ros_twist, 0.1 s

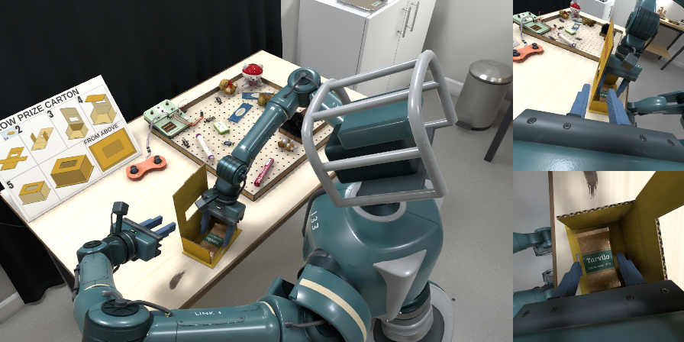R 414 2 777, 9 33 -94, 100 0 10, 62. L 472 115 909, -2 -91 -42, -100 1 2, 30. Base. Camera -49 569 1712, 36 -62 -69, -87 -50 -1

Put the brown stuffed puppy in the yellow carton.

right_twist: {linear: {x: -0.025, y: 0.007, z: 0.164}, angular: {x: 0.00, y: 0.00, z: 0.00}}
right_gripper: {position: 0.062}
left_twist: {linear: {x: 0.000, y: 0.000, z: 0.000}, angular: {x: 0.00, y: 0.00, z: 0.00}}
left_gripper: {position: 0.030}
cmd_vel: {linear: {x: 0.000, y: 0.000}, angular: {z: 0.00}}
